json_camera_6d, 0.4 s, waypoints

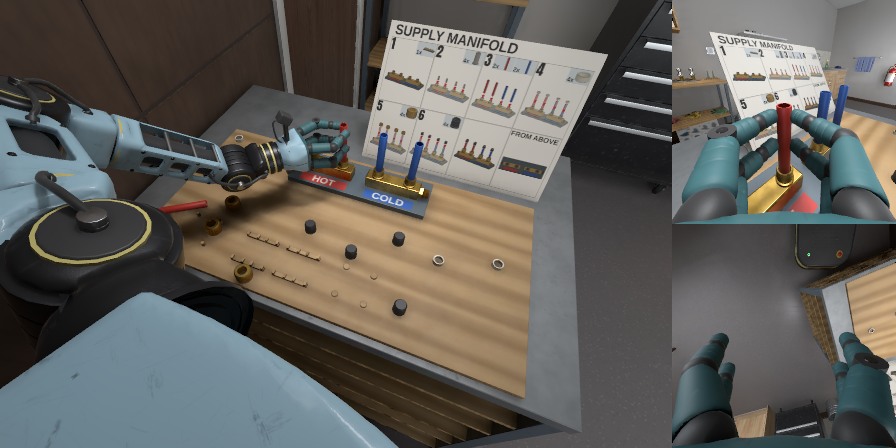R 504 130 154, 0 61 80, -72 -55 42, 112, tips 19 -66 131, 19 66 131, -19 66 131, -19 -66 131. L 9 -176 668, 91 -33 26, 42 73 -54, 10, tips 19 13 130, 19 -13 130, -19 -13 131, -19 13 130. Base. Head 44 53. Camera 562, 0 -60 -80
{"right": {"position": [0.504, 0.130, 0.154], "rotation": [-0.691, 0.575, -0.437, -0.723, -0.550, 0.419], "gripper": 0.112, "thumb": [0.019, -0.066, 0.131], "index": [0.019, 0.066, 0.131], "middle": [-0.019, 0.066, 0.131], "ring": [-0.019, -0.066, 0.131]}, "left": {"position": [0.009, -0.176, 0.668], "rotation": [0.011, -0.604, -0.797, 0.420, 0.726, -0.545], "gripper": 0.010, "thumb": [0.019, 0.013, 0.130], "index": [0.019, -0.013, 0.130], "middle": [-0.019, -0.013, 0.131], "ring": [-0.019, 0.013, 0.130]}, "base": [0.000, 0.000, 0.000], "head": [0.763, 0.922]}

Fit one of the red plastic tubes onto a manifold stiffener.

{"right": {"position": [0.504, 0.130, 0.154], "rotation": [-0.691, 0.575, -0.437, -0.723, -0.551, 0.417], "gripper": 0.112, "thumb": [0.019, -0.066, 0.131], "index": [0.019, 0.066, 0.131], "middle": [-0.019, 0.066, 0.131], "ring": [-0.019, -0.066, 0.131]}, "left": {"position": [0.008, -0.177, 0.667], "rotation": [0.013, -0.604, -0.797, 0.421, 0.726, -0.544], "gripper": 0.018, "thumb": [0.019, 0.018, 0.130], "index": [0.019, -0.018, 0.130], "middle": [-0.019, -0.017, 0.131], "ring": [-0.019, 0.018, 0.131]}, "base": [0.000, 0.000, 0.000], "head": [0.763, 0.922]}
